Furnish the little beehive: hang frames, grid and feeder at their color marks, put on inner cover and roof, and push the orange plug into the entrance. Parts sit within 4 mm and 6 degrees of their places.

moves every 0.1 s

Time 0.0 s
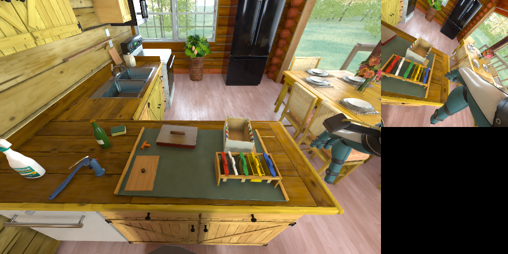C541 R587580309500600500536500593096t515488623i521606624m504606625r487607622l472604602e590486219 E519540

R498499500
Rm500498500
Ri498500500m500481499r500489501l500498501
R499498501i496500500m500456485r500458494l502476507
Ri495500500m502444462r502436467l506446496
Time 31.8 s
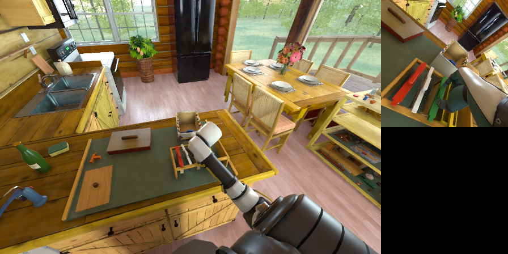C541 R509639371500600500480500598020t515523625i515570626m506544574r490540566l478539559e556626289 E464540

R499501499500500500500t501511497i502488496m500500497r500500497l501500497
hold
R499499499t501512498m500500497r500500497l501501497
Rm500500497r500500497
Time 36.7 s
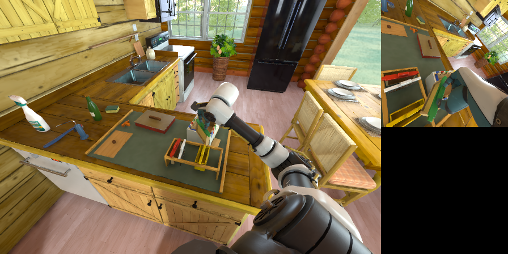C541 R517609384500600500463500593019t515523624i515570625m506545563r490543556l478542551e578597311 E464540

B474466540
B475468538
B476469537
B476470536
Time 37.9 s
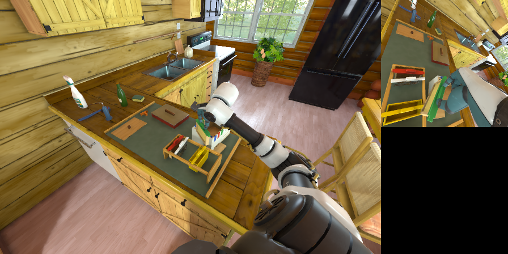C542 R517609384500600500463500593019t515523624i515570625m506545563r490543556l478542551e577597311 E464540

B492489513
R497499501 B493491510
B495495507
B498497504
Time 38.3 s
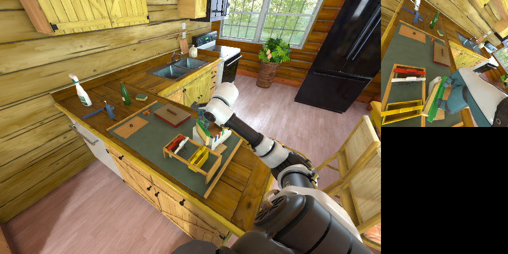C542 R517609384500600500463500593019t515523624i515570625m506545563r490543556l478542551e577597311 E464540

hold
hold
hold
hold
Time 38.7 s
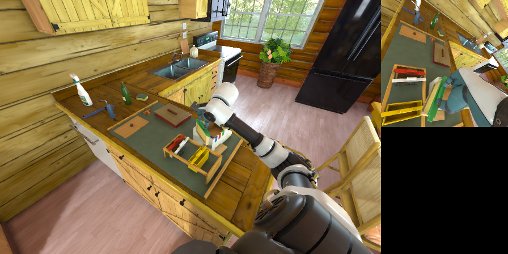C542 R517609384500600500463500593019t515523624i515570625m506545563r490543556l478542551e578597311 E464540

hold
R502498503500499500500
R504497508500497500500
R508496516500494500500
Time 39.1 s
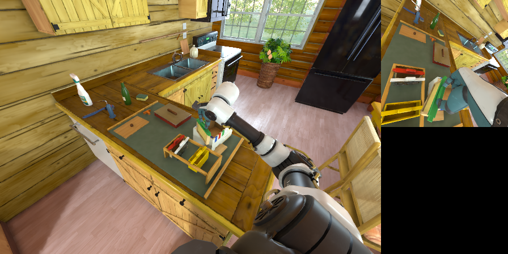C542 R518609385500600500461500592019t515523624i515570625m506545563r490543556l478542551e579596311 E464540

R513495524500491500500
R518494532500488500500
R522493539500485500500
R524493542500485500500
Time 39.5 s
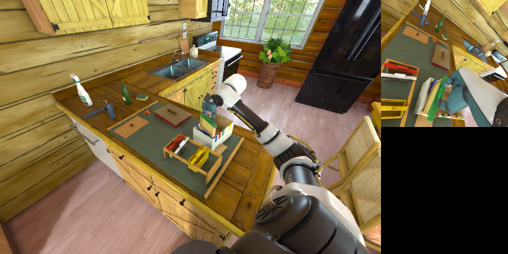C542 R526607398500600499447501585019t515523624i515570625m506545563r490543556l478542551e578590316 E464540

R523494540500485499500
R520499534501486499500
R515504526501489499500
R510507515500494499500
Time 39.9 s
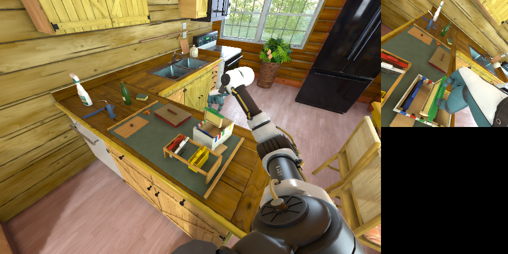C542 R535607412500600499432501573019t515523624i515570625m506545563r490543556l478542551e566589324 E464540

R504507505
R501504500501499500500
R500501499
R500499498
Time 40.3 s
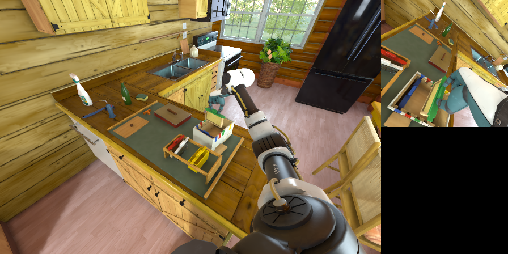C542 R536610414500600499430501571019t515523624i515570625m506545563r490543556l478542551e564589325 E464540

hold
hold
hold
hold
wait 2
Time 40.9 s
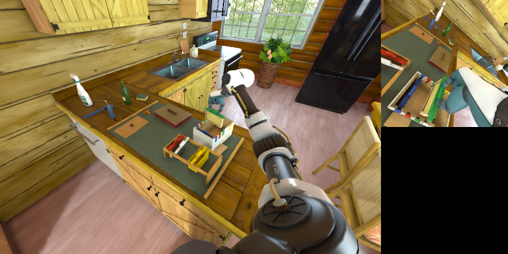C542 R536610414500600499430501571019t515523624i515570625m506545563r490543556l478542551e564589325 E464540

R501497497
hold
R500498498
hold
